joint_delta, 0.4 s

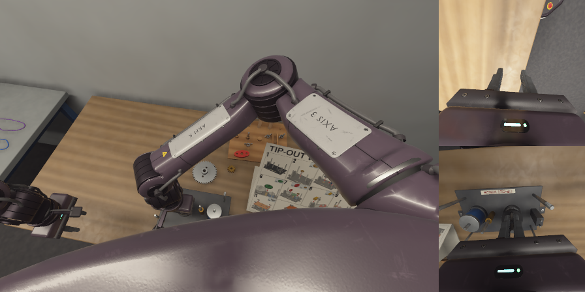R joints 81 -11 -119 94 -64 -11 33, 277 97 955, 0 0 -100, 31 95 0, 7. L joints 74 90 -111 114 -54 -14 4, 295 416 962, 0 0 -100, -97 26 0, 39. Torso joints 921. Base. Head -10 60. Camera 120 -7 1615, 49 -9 -87, -17 -98 0

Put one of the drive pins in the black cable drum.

R492499492492507496494493 B500500500
